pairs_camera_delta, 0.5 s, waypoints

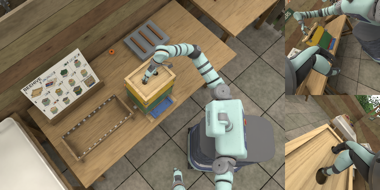R 45 -104 1543, 1 34 94, -76 62 -21, 53, tips 12 5 104, 17 70 105, 3 71 105. L 188 444 1382, 1 34 94, 6 94 -34, 26, tips 12 -20 104, 17 -58 106, 3 -59 106. Base. Camera 1740, -1 -34 -94

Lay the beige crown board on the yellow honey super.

R: position x=+1 y=+5 z=+12 rotation rx=+0.0 ry=-0.1 rz=-0.5 grip=-15 thumb thumb_x=+1 thumb_y=+20 thumb_z=-2 index index_x=+0 index_y=-14 index_z=-2 middle middle_x=+0 middle_y=-6 middle_z=-1 | L: position x=+0 y=+0 z=+0 thumb thumb_x=+0 thumb_y=+0 thumb_z=+0 index index_x=+0 index_y=+0 index_z=+0 middle middle_x=+0 middle_y=+0 middle_z=+0 | base forward=+0 left=+0 turn_left=+0.0
